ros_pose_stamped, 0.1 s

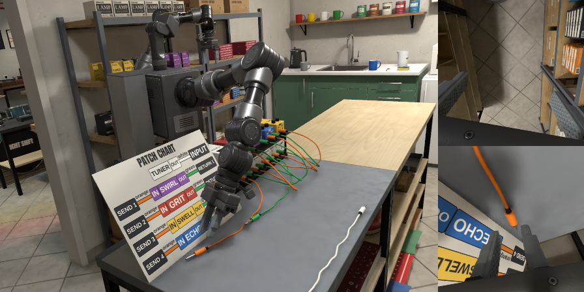R -234 -690 62, -54 3 -84, -5 -100 -1, 28. L 527 284 405, 0 0 -100, 0 100 0, 110. Base. Camera -680 -1401 576, 55 77 -31, 79 -60 -9
right_pose: {position: {x: -0.2342, y: -0.6900, z: 0.0619}, orientation: {x: -0.960, y: 0.021, z: 0.279, w: 0.010}}
right_gripper: {position: 0.0279}
left_pose: {position: {x: 0.5269, y: 0.2841, z: 0.4054}, orientation: {x: 0.000, y: -1.000, z: 0.000, w: 0.000}}
left_gripper: {position: 0.1100}
base: {forward: 0.0000, left: 0.0000, turn_left: 0.000}

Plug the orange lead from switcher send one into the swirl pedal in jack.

right_pose: {position: {x: -0.2369, y: -0.6887, z: 0.0522}, orientation: {x: -0.961, y: 0.003, z: 0.278, w: 0.003}}
left_pose: {position: {x: 0.5279, y: 0.2852, z: 0.4046}, orientation: {x: 0.000, y: -1.000, z: 0.000, w: 0.000}}
base: {forward: -0.0001, left: 0.0000, turn_left: 0.000}
